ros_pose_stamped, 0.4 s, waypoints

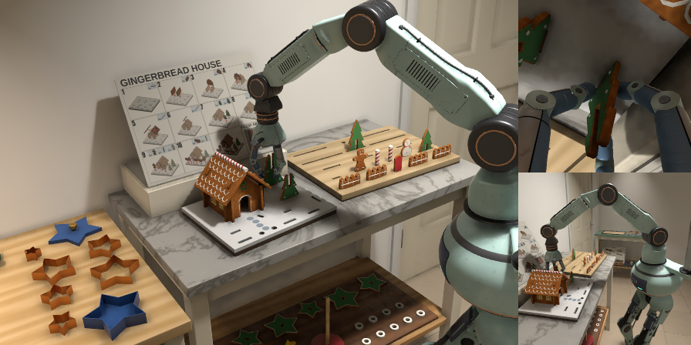R 549 -160 919, -4 5 -100, 81 -59 -6, 23, tips 0 -20 146, 17 10 147, -17 10 147. Camera 101 1226 1628, 30 -85 -44, -95 -31 -5
pose: {position: {x: 0.5492, y: -0.1604, z: 0.9191}, orientation: {x: -0.892, y: -0.452, z: 0.006, w: 0.031}}
gripper: {position: 0.0233}
thumb: {thumb_x: 0.0000, thumb_y: -0.0196, thumb_z: 0.1465}
index: {index_x: 0.0171, index_y: 0.0099, index_z: 0.1466}
middle: {middle_x: -0.0170, middle_y: 0.0099, middle_z: 0.1466}

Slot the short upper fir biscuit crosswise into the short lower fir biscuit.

pose: {position: {x: 0.5492, y: -0.1604, z: 0.9491}, orientation: {x: -0.892, y: -0.452, z: 0.006, w: 0.031}}
gripper: {position: 0.0223}
thumb: {thumb_x: 0.0000, thumb_y: -0.0195, thumb_z: 0.1465}
index: {index_x: 0.0168, index_y: 0.0097, index_z: 0.1462}
middle: {middle_x: -0.0160, middle_y: 0.0098, middle_z: 0.1465}
